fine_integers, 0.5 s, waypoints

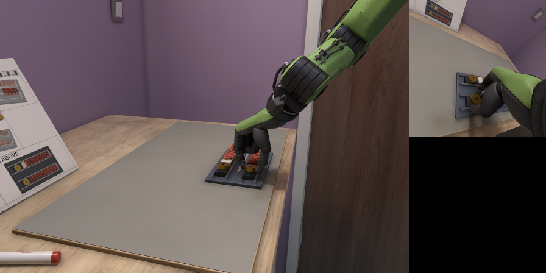R 280 -441 44, 0 0 -100, -6 -100 0, 15, tips 15 26 124, 15 68 125, 6 43 69, -10 41 61. Base. Camera 847 -32 320, -69 -67 -29, -70 72 0
27994,-44097,4430,-31389,899,23,1484,1451,2558,12395,1547,6752,12505,627,4333,6919,-1010,4068,6071,0,0,0

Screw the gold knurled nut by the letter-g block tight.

28062,-44107,4343,-28726,-12680,-39,1721,1455,2427,12395,1487,6930,12506,630,4328,7171,-1010,4061,6534,4,-1,-1
